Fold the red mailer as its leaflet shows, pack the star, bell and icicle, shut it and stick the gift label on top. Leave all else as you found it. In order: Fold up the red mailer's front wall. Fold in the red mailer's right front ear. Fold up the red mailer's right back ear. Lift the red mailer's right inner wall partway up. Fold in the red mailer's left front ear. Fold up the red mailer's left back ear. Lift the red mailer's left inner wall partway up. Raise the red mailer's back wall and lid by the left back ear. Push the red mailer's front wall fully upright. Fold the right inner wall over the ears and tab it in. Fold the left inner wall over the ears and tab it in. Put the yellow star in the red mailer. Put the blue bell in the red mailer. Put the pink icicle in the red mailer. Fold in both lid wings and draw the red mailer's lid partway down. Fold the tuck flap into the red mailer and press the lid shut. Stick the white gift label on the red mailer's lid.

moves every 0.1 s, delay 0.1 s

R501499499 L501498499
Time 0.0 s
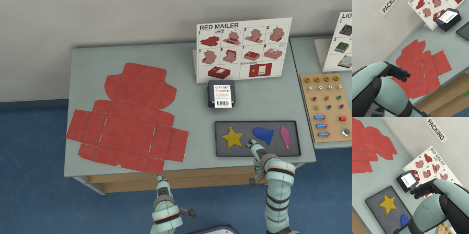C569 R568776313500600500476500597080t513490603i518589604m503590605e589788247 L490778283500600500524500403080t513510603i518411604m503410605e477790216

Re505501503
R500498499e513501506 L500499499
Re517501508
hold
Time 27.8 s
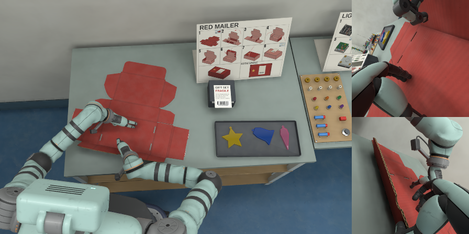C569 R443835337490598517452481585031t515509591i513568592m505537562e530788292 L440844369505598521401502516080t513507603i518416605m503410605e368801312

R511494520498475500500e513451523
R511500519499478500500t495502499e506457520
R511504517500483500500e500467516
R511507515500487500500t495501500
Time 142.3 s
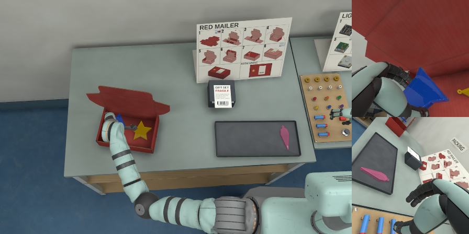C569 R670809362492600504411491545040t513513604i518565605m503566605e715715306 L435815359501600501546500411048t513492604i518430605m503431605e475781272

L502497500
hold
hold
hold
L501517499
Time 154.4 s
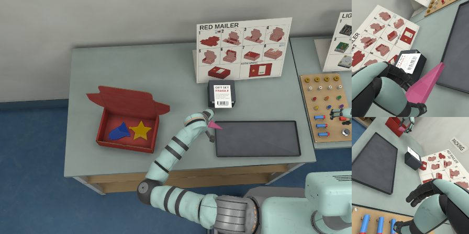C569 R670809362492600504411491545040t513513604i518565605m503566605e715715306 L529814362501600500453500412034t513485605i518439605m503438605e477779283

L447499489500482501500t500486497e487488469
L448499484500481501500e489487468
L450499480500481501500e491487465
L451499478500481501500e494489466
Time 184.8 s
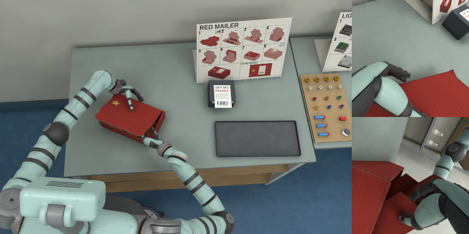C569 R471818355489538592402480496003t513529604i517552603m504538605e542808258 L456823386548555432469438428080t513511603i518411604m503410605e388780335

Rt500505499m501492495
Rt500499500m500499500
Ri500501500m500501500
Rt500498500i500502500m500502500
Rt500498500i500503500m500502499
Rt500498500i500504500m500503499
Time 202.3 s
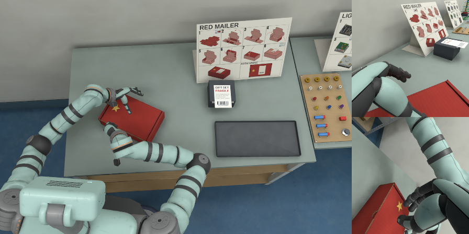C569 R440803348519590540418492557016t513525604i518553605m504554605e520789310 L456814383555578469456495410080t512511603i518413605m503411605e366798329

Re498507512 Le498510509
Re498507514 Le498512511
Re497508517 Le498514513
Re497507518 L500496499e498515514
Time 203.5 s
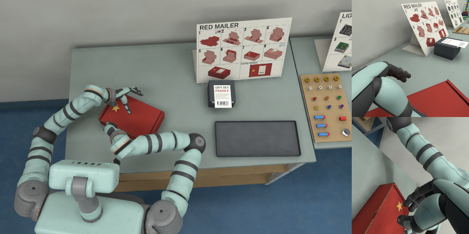C569 R440803348519590540418492557016t513525604i518553605m504554605e517794332 L456814383555578469456495410080t512511603i518413605m503411605e363816346

Re500502508 Le501507508
hold
Re500505503 L500500499e502504503
R500499498
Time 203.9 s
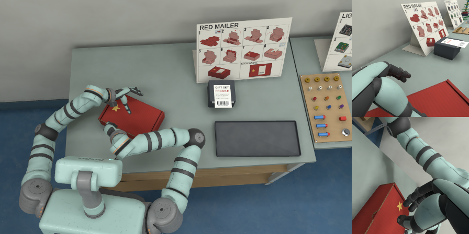C569 R440803348519590540418492557016t513525604i518553605m504554605e517793334 L456814383555578469456495410080t512511603i518413605m503411605e363817349

hold
hold
hold
hold
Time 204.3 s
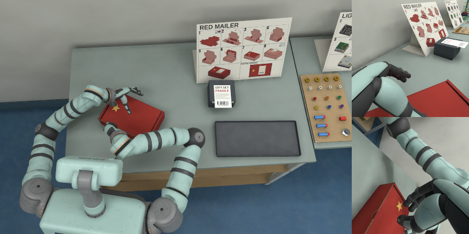C569 R440803348519590540418492557016t513525604i518553605m504554605e516793335 L456814383555578469456495410080t512511603i518413605m503411605e363818349

hold
Re503499499 L500499499
Re510483497
Re515468495
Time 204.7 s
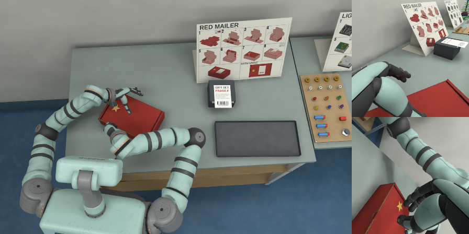C569 R440803348519590540418492557016t513525604i518553605m504554605e517792335 L456814383555578469456495410080t512511603i518413605m503411605e363818349

Re515462492
Re513461490
Re510461488
hold
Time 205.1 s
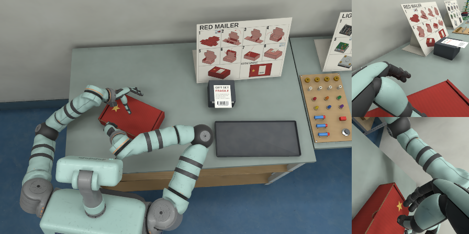C569 R440803348519590540419492557016t513525604i518553605m504554605e523775331 L456814383555578469456495410080t512511603i518413605m503411605e363818349

Re503495497
hold
hold
hold
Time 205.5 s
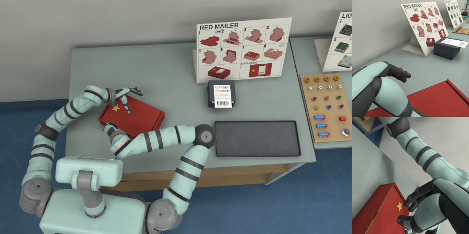C569 R440803348519590540418492557016t513525604i518553605m504554605e524768329 L456814383555578469456495410080t512511603i518413605m503411605e363818349

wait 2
R522501503500491497500t500497500i500504500m500503500 L492497503508515503500t500493502i500502501m501502500
R545503508501481494500t500494500i500506500m500506500 L484496507516530505500t500487502i500508501m501508500
R556503510501478493500 L483496508518535506500t500484501i500511500m500512500e503495504
R557503509501477492500 L483496507519536506500i500510500m500512500e508493505
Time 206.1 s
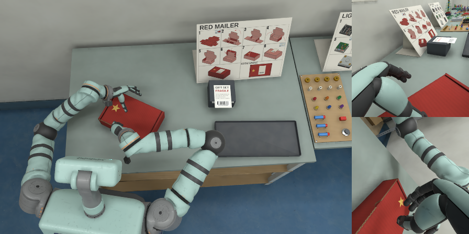C569 R450804350517589543411495545021t513522604i518556605m503556605e536774323 L451814385544583467437503422078t513505605i518416606m504413605e362816349

R556503509501477491500 L482495506519536506500t500492499i500509499m500512500
R555503510501477491500 L480495506519536506500t500490500i500511500m500512500
R555503510501477491500 L480496506519536506500t500487500i500511500m500512500
R555503511502477490500 L480497506519536506500t500489500i500512500m500512500
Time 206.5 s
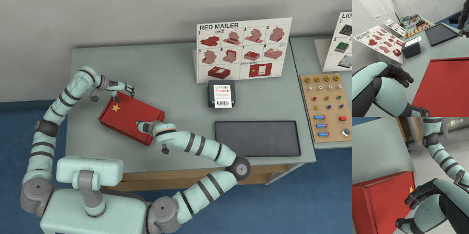C569 R475806355511587549401506512028t513519604i518559605m503560605e556780301 L443813388520595476406512469050t513492604i518429605m504429605e365811352

R555504511504477487500 L481497506518534506500t500495500i500502500m500501500
R555504510505476483500 L483497505516530505500t500501500i500502500m500501500
R555503509507475479500 L489497502510518503500t500501500i500502500m500501500
R554503509510475475500 Lt501492498i500508499m500505499
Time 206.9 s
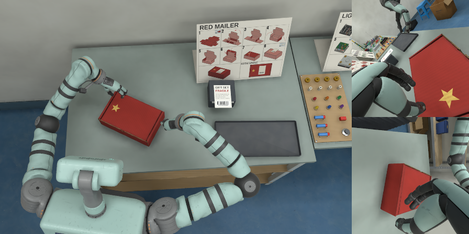C569 R499808360508582557406525478028t513519604i518559605m503560605e562780288 L434813392505600496403505522033t513483605i518437606m504436605e368804354

R554505509512474472500 Lt500498500i500502500m500502500
R555505509513474471500 Lt500496499i500503499m500502499
R555507509513475471500 Lt501491498i500506498m500504499
R554510510513475471500 Lt500501500i500499500m500501500
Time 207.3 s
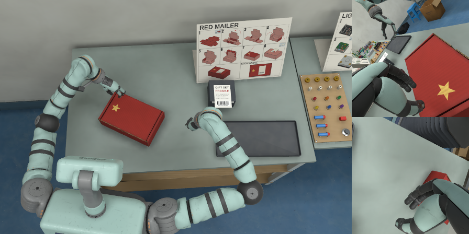C569 R527810366510564576442566452028t513519604i518559605m503560605e564779280 L434812392503600499404504527025t513479604i518442605m504440605e368804354

R551517511512476473500
R546525511511479475500
R536529511509484480500
R525528509506489486500
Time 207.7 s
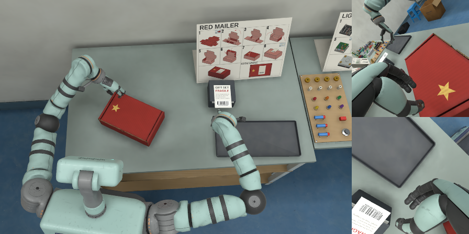C569 R546817371504548588484587453028t513519604i518559605m503560605e566780274 L434812392503600499404503527025t513479604i518441605m504441605e368804354

R513517504503494492500
R503505500
hold
R498499499
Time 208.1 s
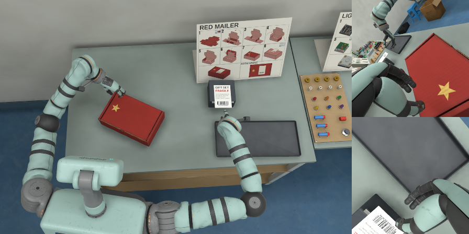C569 R553825373500543590500590457028t513519604i518559605m503560605e566783273 L434812392503600499404503527027t513480604i518441605m504441605e368804354

hold
hold
R500501511501500500500
R500503523501499501500
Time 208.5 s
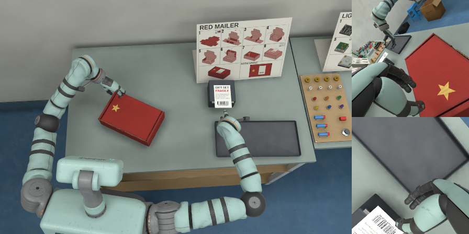C569 R553825374500543590500590457028t513519604i518559605m503560605e566784273 L434812392503600499404503527027t513480604i518441605m504441605e368804354

R500504525
R499503522
R499500512 L499498499
R499498502
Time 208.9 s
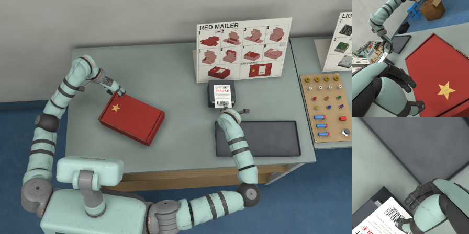C569 R554828384499542591500591458028t513519604i518559605m503560605e564793283 L434812392503600499404503527027t513480604i518441605m504441605e368804354

hold
hold
Rt500502500i500498500m500498500
Rt500504500i500496500m500496500
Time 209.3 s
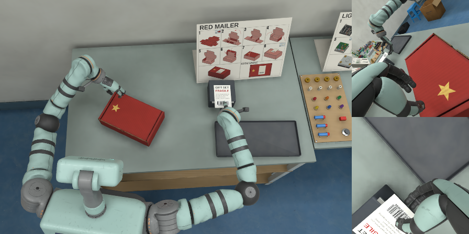C569 R554828385499542591500591458028t513519604i518559605m503560605e564793284 L434812392503600499404503527027t513480604i518441605m504441605e368803354

Ri500495500m500496500
Rt500504500i500495500m500496500
Rt500503500i500495500m500496500
Rt500503500i500495500m500496500
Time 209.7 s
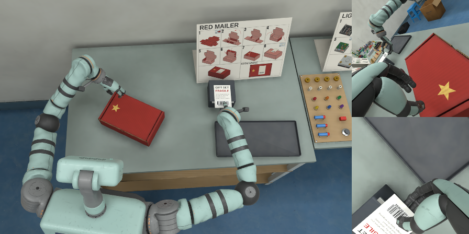C569 R554828385499542591500591458020t513523604i518555605m504556605e564793284 L434812392503600499404503527027t513480604i518441605m504441605e368803354

Rt500503500i500495500m500496500
Rt500503500i500495500m500495500
Rt500503500i500495500m500495500
Rt500503500i500495500m500495500
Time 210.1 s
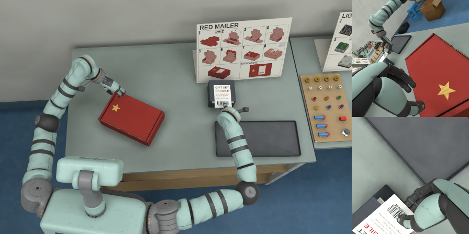C569 R554828385499542591500591458010t513526604i518548605m504550605e564793284 L434812392503600499404503527027t513480604i518441605m504441605e368803354

Rt499503500i500495500m500495500
Rt499504500i500495500m500495500
Rm500495500
Rt500504500m500497500
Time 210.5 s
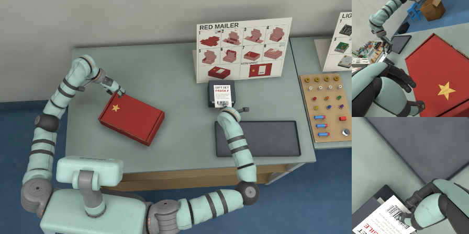C569 R554828385499542591500591458001t512530604i518543606m504544605e564793284 L434812392503600499404503527027t513480604i518441605m504441605e368803354

hold
Rt501506498i499495498m500499499
Rt501511496i498491496m500497498
Rt502516493i498488495m500496497
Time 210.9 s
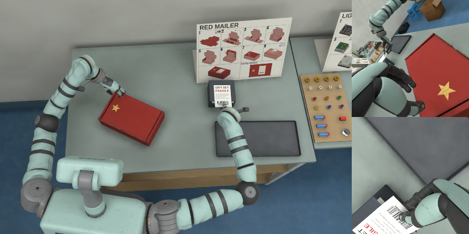C569 R554828385499542591500591458000t512531605i518541605m504542605e564793284 L434812392503600499404503527027t513480604i518441605m504441605e368803354

Ri499490496
hold
Ri498492496
hold
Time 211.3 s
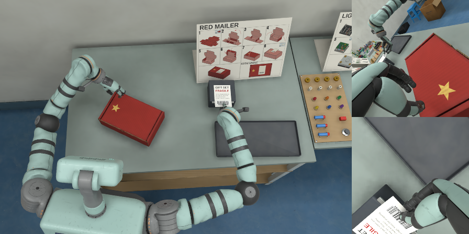C569 R554828385499542591500591458000t513531604i519539604m503540604e564793284 L434812392503600499404503527027t513480604i518441605m504441605e368803354

R499498499
R499494499
R499490498
R499486496
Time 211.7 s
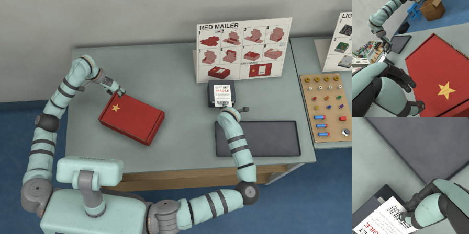C569 R554827385499542591500591458000t513531604i519538604m503540603e564793284 L434812392503600499404503527027t513480604i518441605m504441605e368803354

R499482493
R499476491t502516494i498495498
R498470490
R491467488500501500500
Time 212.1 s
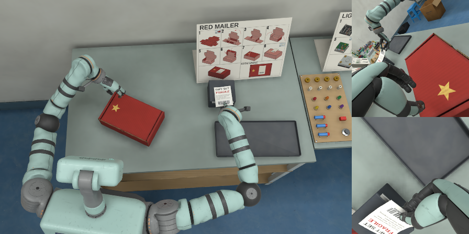C569 R554818382499542591500591458000t512531604i518538604m503541604e565787281 L434812392503600499404503527027t513480604i518441605m504441605e368803354

R481467486500503500500
R467476488500504500500
R455487491500505500500
R449495493500506500500
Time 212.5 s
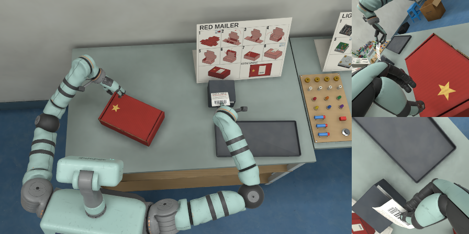C569 R543807377504542591498591458000t511532604i517539604m503541604e564782282 L434812392503600499404503527027t513480604i518441605m504441605e368803354

R448498493500506500500
R449498493500506500500
R448498493500506501500
R448498493500506501500
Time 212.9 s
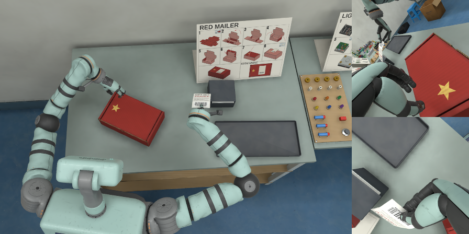C569 R524807374512542590495591459000t511532604i517539604m503542604e561783291 L434812393503600499404503527027t513480604i518441605m504441605e368803354

R448498494500507500500
R448499494500507500500
R448499493499506501500
R449498493499506501500
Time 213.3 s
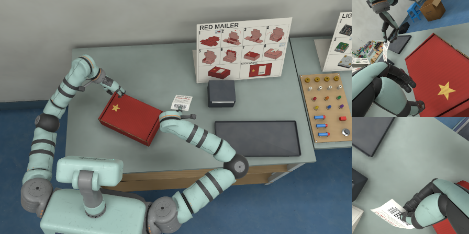C569 R498807372522542588490591460000t511532604i517539604m503542604e549780312 L434812392503600499404503527027t513480604i518441605m504441605e368803354

R449498493500507501500
R449499493500507501500
R449499493500506501500
R449498493500506501500
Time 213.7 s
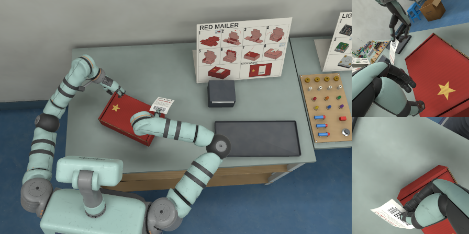C569 R479807369530542586486591460000t511532604i517539604m503542604e535774324 L434812392503600499404503527027t513480604i518441605m504441605e368803354

R449498493500506501500
R453499493500505500500
R460499494500505500500e458496513
R477498496e476501507
